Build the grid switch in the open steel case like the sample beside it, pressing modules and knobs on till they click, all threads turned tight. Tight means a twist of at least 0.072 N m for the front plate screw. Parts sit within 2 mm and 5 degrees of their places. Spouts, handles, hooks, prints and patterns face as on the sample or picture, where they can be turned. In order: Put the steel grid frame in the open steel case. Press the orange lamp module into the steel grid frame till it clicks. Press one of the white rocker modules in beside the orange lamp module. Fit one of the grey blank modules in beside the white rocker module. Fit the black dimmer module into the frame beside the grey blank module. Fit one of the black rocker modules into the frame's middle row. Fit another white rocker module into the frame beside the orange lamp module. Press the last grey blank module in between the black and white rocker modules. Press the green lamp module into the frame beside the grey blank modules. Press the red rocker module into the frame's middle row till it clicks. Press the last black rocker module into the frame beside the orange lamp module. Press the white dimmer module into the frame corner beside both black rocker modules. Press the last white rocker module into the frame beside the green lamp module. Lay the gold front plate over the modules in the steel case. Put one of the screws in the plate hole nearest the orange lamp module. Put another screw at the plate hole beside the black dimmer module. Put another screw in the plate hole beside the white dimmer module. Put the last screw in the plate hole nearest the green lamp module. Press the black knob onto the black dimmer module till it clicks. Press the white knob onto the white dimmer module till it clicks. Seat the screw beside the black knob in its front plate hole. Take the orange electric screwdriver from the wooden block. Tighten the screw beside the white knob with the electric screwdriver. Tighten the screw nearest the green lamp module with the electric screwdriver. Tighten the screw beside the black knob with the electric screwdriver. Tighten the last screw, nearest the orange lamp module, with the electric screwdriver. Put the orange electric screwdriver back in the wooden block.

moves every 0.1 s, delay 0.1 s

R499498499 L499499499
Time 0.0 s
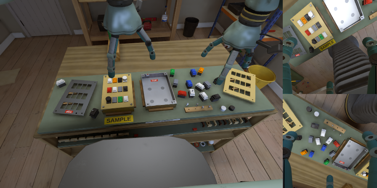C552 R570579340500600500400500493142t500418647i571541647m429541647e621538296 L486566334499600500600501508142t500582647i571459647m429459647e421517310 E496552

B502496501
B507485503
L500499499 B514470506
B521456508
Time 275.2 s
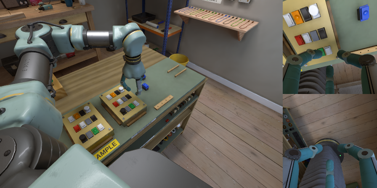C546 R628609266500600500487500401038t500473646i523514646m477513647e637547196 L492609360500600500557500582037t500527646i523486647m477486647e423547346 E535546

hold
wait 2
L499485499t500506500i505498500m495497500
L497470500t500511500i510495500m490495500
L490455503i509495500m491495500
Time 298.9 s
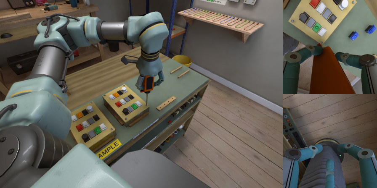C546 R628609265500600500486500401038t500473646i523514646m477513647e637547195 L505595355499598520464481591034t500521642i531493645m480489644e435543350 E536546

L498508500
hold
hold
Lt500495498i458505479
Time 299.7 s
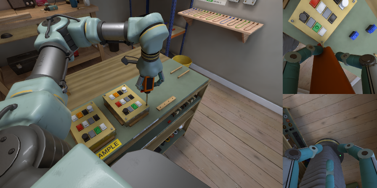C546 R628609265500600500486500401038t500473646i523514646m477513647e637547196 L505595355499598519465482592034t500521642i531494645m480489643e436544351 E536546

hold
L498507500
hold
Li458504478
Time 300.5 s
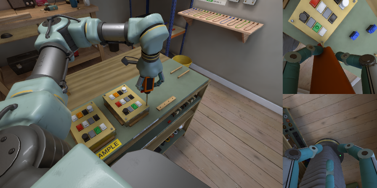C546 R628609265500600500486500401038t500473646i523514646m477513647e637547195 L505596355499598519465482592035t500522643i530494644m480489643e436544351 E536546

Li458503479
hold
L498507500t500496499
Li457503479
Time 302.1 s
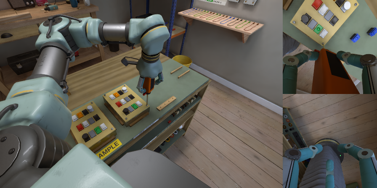C546 R628609265500600500486500401038t500473646i523514646m477513647e637547195 L504596355496598518461482590037t500524643i520472643m479506641e437544351 E536546

L501494500502487498500t499492497i475537482m537482482
L500493499503485498500t499491496i476538481m536482483
L499493500503486498500t499490496i475539480m535481484
L499492501503488498500t499489494i473539478
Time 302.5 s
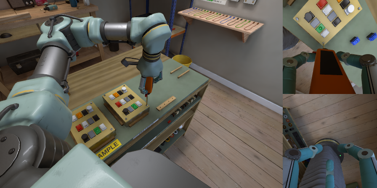C546 R628609265500600500486500401038t500473646i523514646m477513647e637547195 L504596354494598517449482584035t500523643i525475645m483506640e438544350 E536546

L500493501502492499500t499488494i472539478m532481485
L500493501t499487494i471539477m531481486
Lt499487493i471540476
L500494500503500499500t499486493i471541476m530481487
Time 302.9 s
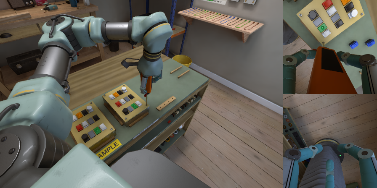C546 R628609264500600500486500401038t500473646i523514646m477513647e637547194 L504595354493598516442483579035t500523643i529478645m484505641e438544350 E536546

Lt499486493i472542475m529481487
Lt499486493
Lt499486493m526483489
Lt500485492i455521478m519504487
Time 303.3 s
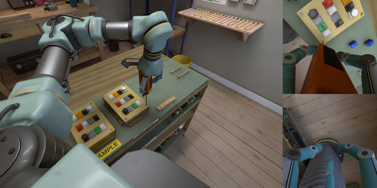C546 R628609264500600500486500401038t500473646i523514646m477513647e636547194 L504595354494598517441482578034t500523643i538483646m488500641e438544350 E536546

Lt500486492m519505486
L498497500501496501500
L498499500501491501500t500485492i462527478m521499487
L499500500500486501500i468530480m523495489
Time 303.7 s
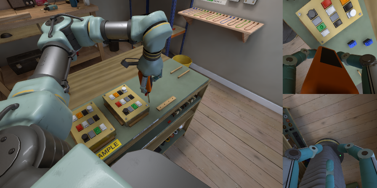C546 R628609264500600500486500401038t500473646i523514646m477513647e637547194 L504595354494598518441482578034t500523643i528477646m486507639e438543350 E536546

L499500500500484500500i469532480m523494489
L499499499500487500500i469532479
Li469532479m524493489
Li469532479
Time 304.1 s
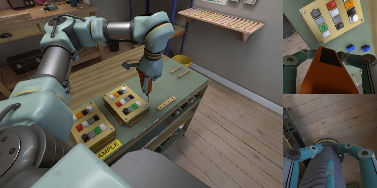C546 R628609264500600500486500401038t500473646i523514646m477513647e637547194 L504595355491598517429481568034t500523643i529478646m486507639e440544351 E536546

Li469533479m524492489
hold
hold
L496490496499501500500i466532478
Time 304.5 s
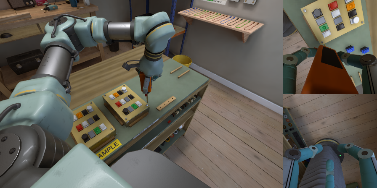C546 R628609264500600500486500401038t500473646i523514646m477513647e637547195 L504595354490598517428481567034t500523643i532481647m487505639e440544351 E536546

L492483492499504501500
L482482484497510502500
L473487476496516504500
L466493469494520505500
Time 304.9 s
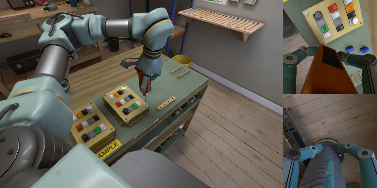C546 R628609264500600500486500401038t500473646i523514646m477513647e637547194 L501592352490598516432481570034t500523643i534482647m487504639e436541350 E536546

L462497466494523505500
L462498465494524505500t499484492i464531477m523493489
L462499466494523505500
L468502470495520505500
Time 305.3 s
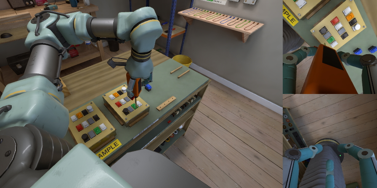C546 R628609264500600500486500401038t500473646i523514646m477513647e637547195 L491591342489598513451483585034t500523643i534482647m487504640e427540347 E536546

L474505476495516504500
L484505484
L491503491
hold
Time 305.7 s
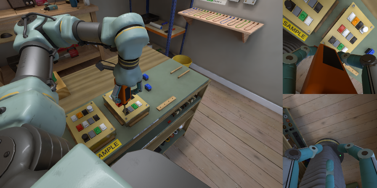C546 R628609265500600500486500401038t500473646i523514646m477513647e637547195 L483593335487599511466485593034t500523643i535482647m487504640e423541346 E536546

Lt499484492i463531476m522493489
hold
hold
L500498500500500498500
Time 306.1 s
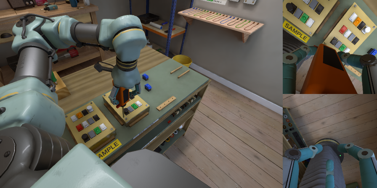C546 R628609265500600500486500401038t500473646i523514646m477513647e637547195 L482593335487599510467486593034t500523643i535483647m487504640e422542345 E536546

L501497501500500495500
hold
hold
L500498500
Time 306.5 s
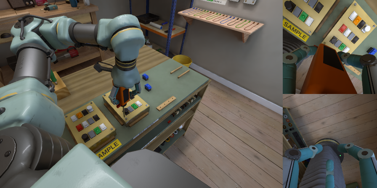C546 R628609265500600500486500401038t500473646i523514646m477513647e637547195 L483593335491599510466487593034t500523643i535483647m488504640e420542345 E536546

hold
hold
hold
hold
L501499498
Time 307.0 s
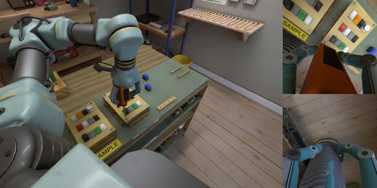C546 R628609265500600500486500401038t500473646i523514646m477513647e637547195 L483593335491599510466487593034t500523643i535483647m488504640e420543345 E536546

L502500498
L503500498t499484492m522492490
L502501499
L501502499
L500504499
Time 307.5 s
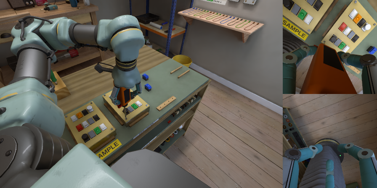C546 R628609265500600500486500401038t500473646i523514646m477513647e637547195 L484594335491599510466487593034t500523643i536483647m488503640e421543345 E536546

L499506499e501500500
L499507499
L499507499
L499509499
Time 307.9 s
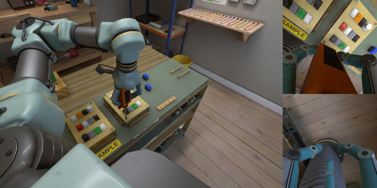C546 R628609265500600500486500401038t500473646i523514646m477513647e637547195 L484595335491599510466487593034t500523643i536483646m488503640e421543345 E536546

hold
L498509500
Lt500485493i456521478m519501488
hold
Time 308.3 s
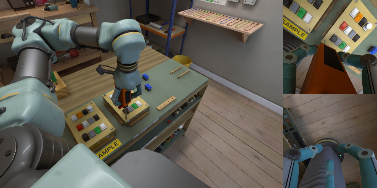C546 R628609265500600500486500401038t500473646i523514646m477513647e637547196 L484595336491599511466487593034t500523643i536484646m488503640e421543346 E536546

hold
hold
L499508501
hold
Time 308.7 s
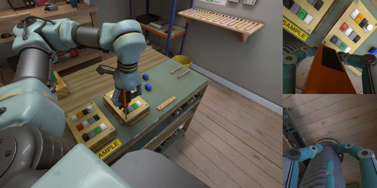C546 R628609265500600500486500401038t500473646i523514646m477513647e637547196 L484596335490599510466487593034t500523642i533481646m487506638e422543346 E536546

hold
hold
hold
L499508501
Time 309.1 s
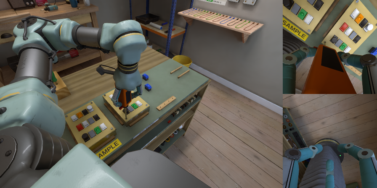C546 R628609265500600500486500401038t500473646i523514646m477513647e637547196 L484596336489599510466487593034t500523642i533481646m487506638e422543346 E536546

hold
hold
hold
hold
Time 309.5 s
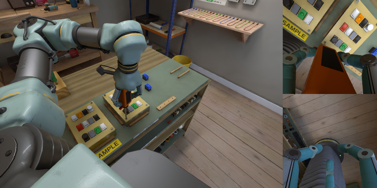C546 R628609265500600500486500401038t500473646i523514646m477513647e637547196 L484596336489599510466487593034t500523642i533481646m487506638e422543346 E536546

hold
hold
hold
L499507500
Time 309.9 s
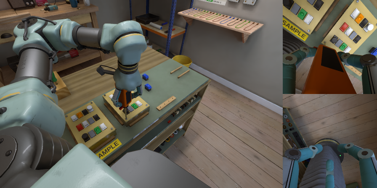C546 R628609265500600500486500401038t500473646i523514646m477513647e637547196 L484596336489599510466487593034t500523642i533481646m487506638e422543346 E536546

hold
L499507501
L499507501
hold
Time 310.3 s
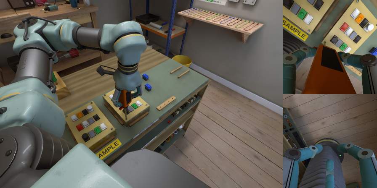C546 R628609265500600500486500401038t500473646i523514646m477513647e637547196 L484597335489599510466487593034t500523642i532480646m487507638e422543346 E536546

L499506501i461525479
Lt500488494i464529480m518493492
Li467531480
L501506503i466529480m517491493
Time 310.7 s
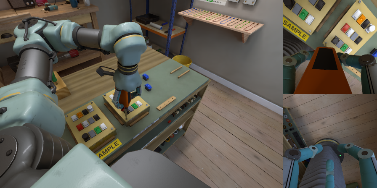C546 R628609265500600500486500401038t500473646i523514646m477513647e637547196 L484597335489599509465488593033t500520641i526475645m489513636e422544346 E536546

hold
L501505503
L501501503502501497500
L501496503502499497500
